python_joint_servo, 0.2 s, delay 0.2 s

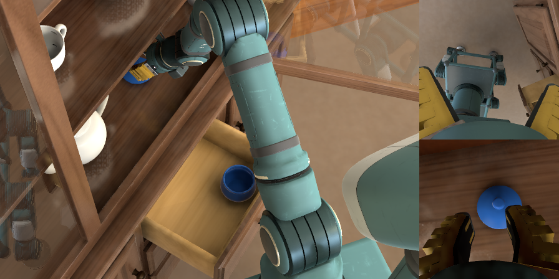R joints 86 30 -1 103 108 25 40, 167 -763 787, 43 -50 -75, -76 -64 0, 37. L joints -34 37 -1 106 -21 50 49, 461 -61 932, 0 0 -100, 0 -100 0, 87. Torso joints 19. Camera 365 183 2094, -18 -47 -87, -94 33 1
right.servo_j([1.503, 0.528, -0.023, 1.804, 1.888, 0.432, 0.701])
right.gripper.move(0.037)
left.servo_j([-0.598, 0.643, -0.019, 1.853, -0.366, 0.877, 0.850])
left.gripper.move(0.087)
torso.move(0.019)

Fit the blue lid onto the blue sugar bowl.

right.servo_j([1.495, 0.597, -0.018, 1.697, 1.824, 0.385, 0.787])
right.gripper.move(0.036)
